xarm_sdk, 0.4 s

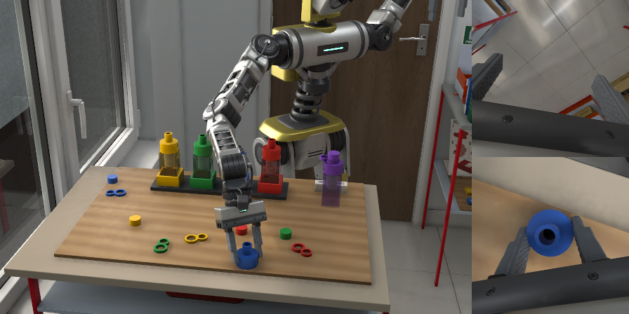R 569 -563 33, 42 -4 -91, -11 -99 0, 50. L 277 294 455, 0 0 -100, 0 100 0, 110. Base. Camera 1627 -1169 847, -80 43 -42, 48 88 0
right.set_servo_cartesian([568.8, -563.1, 33.0, 180.0, -24.7, -6.1])
right.set_gripper_position(389)
left.set_servo_cartesian([277.0, 293.5, 454.7, 180.0, 0.0, 180.0])
left.set_gripper_position(850)
base.move(0.0, 0.0, 0.0)

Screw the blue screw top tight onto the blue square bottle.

right.set_servo_cartesian([554.3, -556.2, 77.0, 179.9, -24.8, 0.3])
right.set_gripper_position(340)
